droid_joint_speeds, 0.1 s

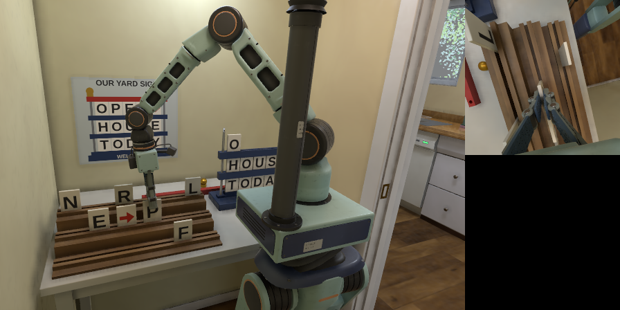R joints -39 38 18 105 -20 45 -23, 328 356 125, -1 -11 -99, -100 -1 1, 7. Torso joints 434. Base. Camera -571 482 572, 87 -39 -30, -39 -92 6

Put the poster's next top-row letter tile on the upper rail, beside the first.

[0.30, -0.46, 0.10, 0.21, 0.15, 0.22, -0.29, 1.00, 0.000, 0.000, 0.000, 0.00]
